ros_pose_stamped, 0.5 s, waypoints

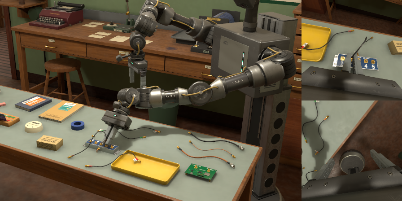R 576 -123 152, 0 0 -100, 0 -100 0, 110. L 832 140 40, 63 38 -68, 53 -85 1, 7. Camera 1332 1505 849, -42 -82 -40, -89 45 2
right_pose: {position: {x: 0.5764, y: -0.1234, z: 0.1516}, orientation: {x: 1.000, y: 0.000, z: 0.000, w: 0.000}}
right_gripper: {position: 0.1100}
left_pose: {position: {x: 0.8323, y: 0.1403, z: 0.0397}, orientation: {x: -0.880, y: -0.255, z: -0.386, w: 0.107}}
left_gripper: {position: 0.0073}

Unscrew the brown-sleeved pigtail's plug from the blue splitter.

right_pose: {position: {x: 0.5762, y: -0.1239, z: 0.1516}, orientation: {x: 1.000, y: -0.001, z: 0.000, w: 0.000}}
left_pose: {position: {x: 0.8323, y: 0.1392, z: 0.0382}, orientation: {x: -0.906, y: -0.143, z: -0.395, w: 0.054}}
left_gripper: {position: 0.0183}
